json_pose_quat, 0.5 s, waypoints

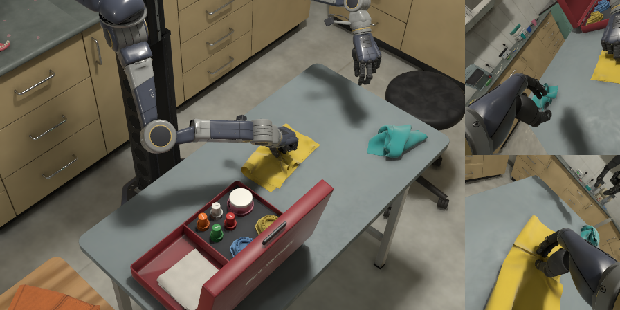R 431 68 816, -1 6 -100, -2 100 6, 11, tips 15 34 124, 24 61 125, 6 61 125, -10 41 63, -21 39 59. L 506 371 983, 12 -8 -99, -81 56 -14, 34, tips 15 -22 124, 24 -71 125, 6 -71 125, -10 -40 66, -21 -39 59. Base. Camera 1255 -1076 2353, -45 50 -74, 74 67 0
{"right": {"position": [0.431, 0.068, 0.816], "rotation": [0.003, 0.011, -1.000, -0.029], "gripper": 0.011, "thumb": [0.015, 0.034, 0.124], "index": [0.024, 0.061, 0.125], "middle": [0.006, 0.061, 0.125], "ring": [-0.010, 0.041, 0.063], "little": [-0.021, 0.039, 0.059]}, "left": {"position": [0.506, 0.371, 0.983], "rotation": [0.034, -0.463, 0.883, -0.064], "gripper": 0.034, "thumb": [0.015, -0.022, 0.124], "index": [0.024, -0.071, 0.125], "middle": [0.006, -0.071, 0.125], "ring": [-0.010, -0.040, 0.066], "little": [-0.021, -0.039, 0.059]}, "base": [0.000, 0.000, 0.000]}

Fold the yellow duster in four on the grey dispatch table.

{"right": {"position": [0.432, 0.062, 0.816], "rotation": [0.001, 0.011, -0.999, -0.032], "gripper": 0.030, "thumb": [0.015, 0.022, 0.124], "index": [0.024, 0.068, 0.125], "middle": [0.006, 0.068, 0.125], "ring": [-0.010, 0.041, 0.065]}, "left": {"gripper": 0.033, "index": [0.024, -0.070, 0.125], "ring": [-0.010, -0.040, 0.065], "little": [-0.022, -0.039, 0.059]}}
